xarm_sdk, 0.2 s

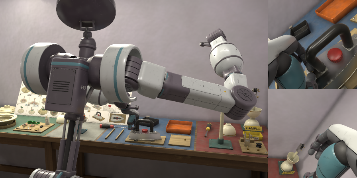R 762 -561 485, 34 -17 -93, 83 -41 38, 46, tips 22 25 153, 34 91 155, 9 91 154. L 623 -8 63, 0 1 -100, -100 7 1, 0, tips 24 -45 134, 28 -69 136, 9 -54 88. Base. Camera -988 -625 677, 92 35 -20, 36 -93 0
right.set_servo_cartesian([762.2, -560.7, 484.9, 157.9, 0.2, 64.0])
right.set_gripper_position(330)
right.move_thumb(21.8, 24.5, 152.8)
right.move_index(34.0, 91.2, 154.7)
right.move_middle(9.2, 91.1, 154.1)
left.set_servo_cartesian([623.3, -7.9, 63.0, 179.7, 0.8, -94.0])
left.set_gripper_position(0)
left.move_thumb(23.6, -44.7, 133.5)
left.move_index(27.9, -68.7, 135.9)
left.move_middle(8.5, -54.2, 88.3)
base.move(0.0, 0.0, 0.0)

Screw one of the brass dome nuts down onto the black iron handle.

right.set_servo_cartesian([763.2, -561.0, 484.1, 158.0, 0.2, 63.9])
right.set_gripper_position(329)
right.move_thumb(21.7, 24.8, 152.8)
right.move_index(34.0, 91.4, 154.1)
right.move_middle(9.2, 91.2, 154.1)
left.set_servo_cartesian([626.1, -6.8, 61.9, 179.6, 0.3, -114.8])
left.move_thumb(23.6, -43.7, 133.5)
left.move_index(27.6, -69.8, 135.9)
left.move_middle(8.3, -54.2, 90.2)
base.move(-0.1, 0.0, 0.0)
